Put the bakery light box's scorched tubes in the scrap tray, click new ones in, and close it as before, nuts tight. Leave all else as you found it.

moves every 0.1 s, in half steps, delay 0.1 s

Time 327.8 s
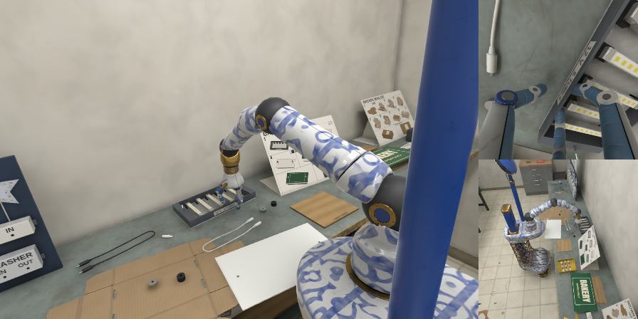C521 R482638485496600507449492586044t500471647i525515647m474519647e521536419

R499470497
R502458496m505483494
R504456497i498500500m502486495
R500458500i499506501m496506503
R499476502i499507501m492513505
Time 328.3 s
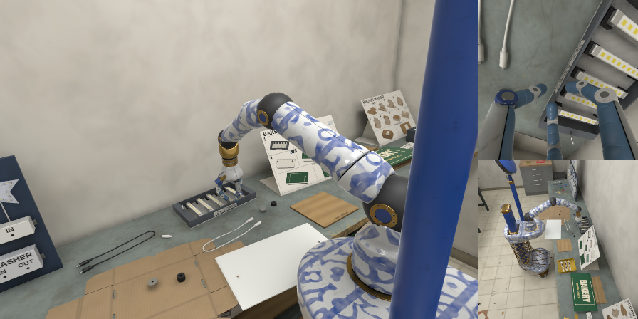C521 R482629485497600506450493586033t500471647i526508645m482498641e522533418

R500490500m493514505
Ri500503501m496509503
Rm498505501
hold
hold
B499502500
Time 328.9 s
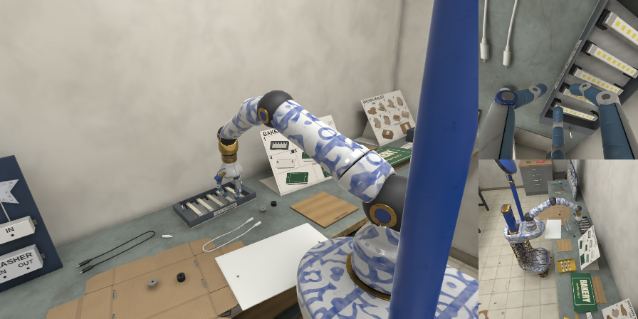C521 R482627485497600506450493586042t500471647i525515647m475514647e522531417

B497506500
B495510500
B492516500
B489521500
B487526500
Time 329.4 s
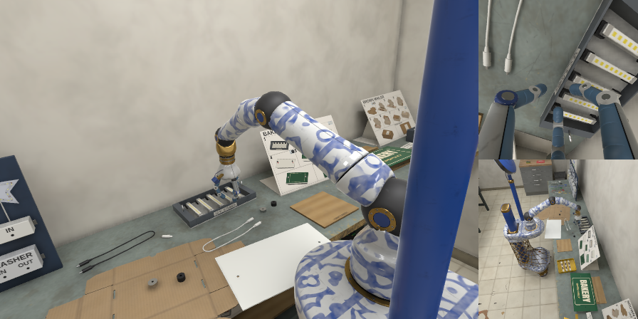C521 R479627481497600506450493586042t500471647i525515647m475515646e519531413

B484530500
B482533500
B481536501
B480539501
B479541500
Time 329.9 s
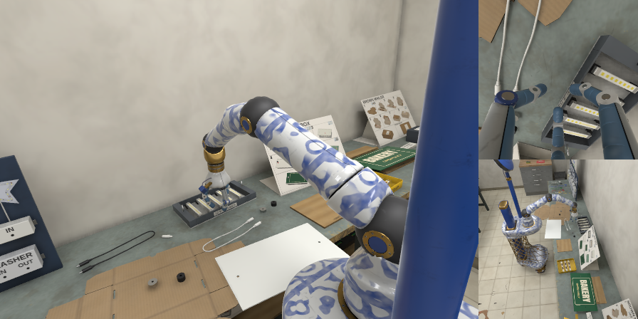C521 R469627465497600506450493586042t500471647i525515647m475515646e509531397

B479541500
B479540500
B479539500
B480538500
B482536500
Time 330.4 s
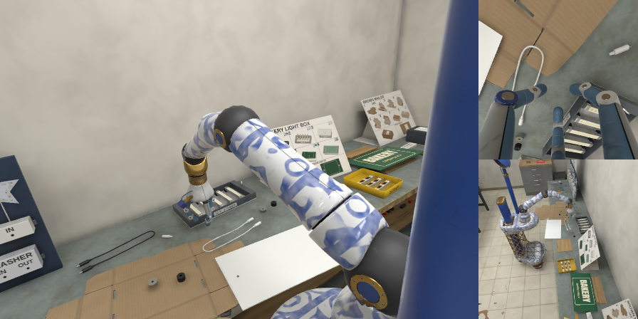C521 R457627446497600506450493586042t500471647i525515647m475515646e496531375

B483533500
B485529501
B488524501
B490519500
B492514500
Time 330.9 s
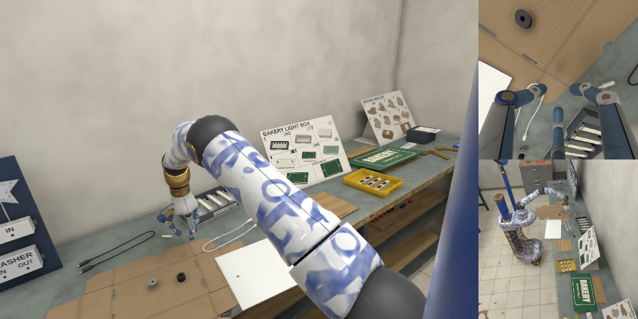C521 R445627427497600506449493586042t500471647i525515647m475515646e486531359

B495509500
B498505500
B500507500
B500515500
B498525500
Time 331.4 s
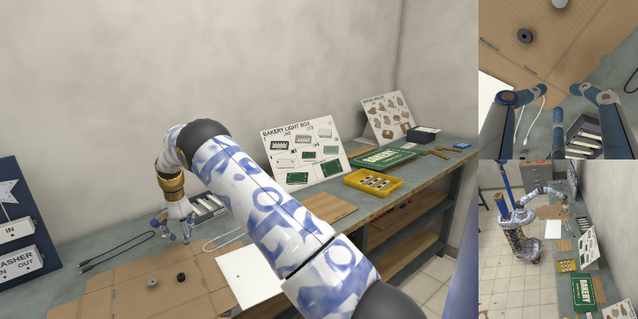C521 R443627423497600506449493586042t500471647i525515647m475515646e483531354

B497534501
B498540501
B498543500
B497544500
B497543501
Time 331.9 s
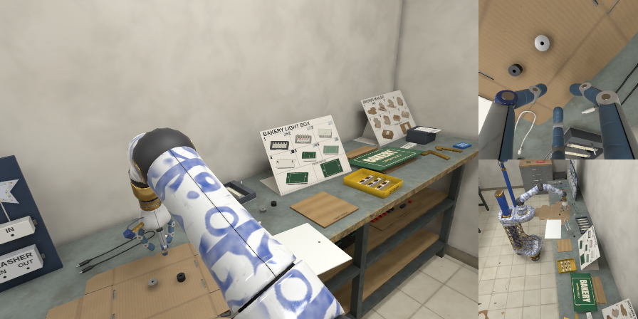C521 R426627412497600506449493586042t500471647i525515647m475515646e467531343

B497539501
B498532500
B499523500
B499513500
hold
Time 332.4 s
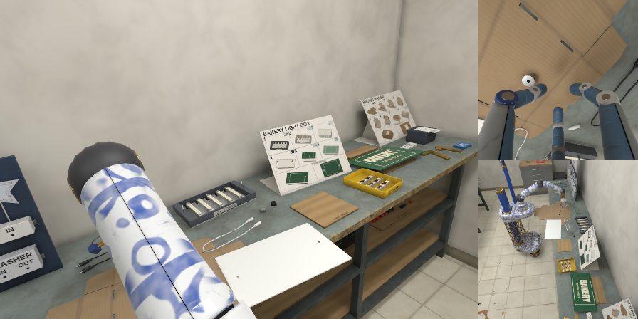C521 R411627401497600506449493586042t500471647i525515647m475515646e451531332

hold
hold
hold
hold
hold
